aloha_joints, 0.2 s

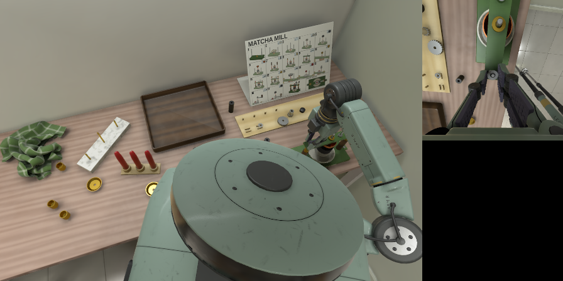R joints 103 109 -64 121 -60 101 83, 509 -217 159, -1 0 -100, -85 -52 0, 19. Torso joints 612. Base. Camera 10 53 941, 50 8 -86, 14 -99 -1
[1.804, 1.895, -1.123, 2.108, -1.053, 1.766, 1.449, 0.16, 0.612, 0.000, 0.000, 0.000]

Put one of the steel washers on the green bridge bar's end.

[1.803, 1.887, -1.137, 2.117, -1.066, 1.756, 1.451, 0.11, 0.612, 0.000, 0.000, 0.000]
